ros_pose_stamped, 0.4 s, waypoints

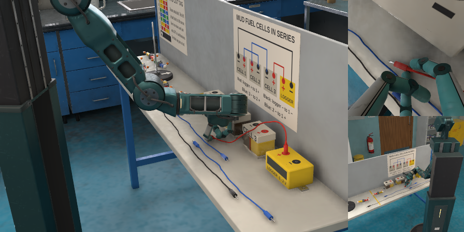R 400 269 19, -25 40 -88, 47 -74 -48, 26, tips 0 29 106, 15 9 152, -15 9 152. Base. Camera 603 -1206 743, -20 89 -40, 98 19 -7
pose: {position: {x: 0.3997, y: 0.2687, z: 0.0186}, orientation: {x: -0.931, y: -0.270, z: 0.067, w: 0.236}}
gripper: {position: 0.0263}
thumb: {thumb_x: 0.0000, thumb_y: 0.0295, thumb_z: 0.1063}
index: {index_x: 0.0150, index_y: 0.0087, index_z: 0.1519}
middle: {middle_x: -0.0152, middle_y: 0.0088, middle_z: 0.1517}
base: {forward: 0.0000, left: 0.0000, turn_left: 0.000}

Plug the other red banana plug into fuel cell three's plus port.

pose: {position: {x: 0.3993, y: 0.2678, z: 0.0166}, orientation: {x: -0.931, y: -0.270, z: 0.067, w: 0.236}}
gripper: {position: 0.0191}
thumb: {thumb_x: 0.0000, thumb_y: 0.0295, thumb_z: 0.1057}
index: {index_x: 0.0078, index_y: 0.0046, index_z: 0.1519}
middle: {middle_x: -0.0074, middle_y: 0.0043, middle_z: 0.1520}
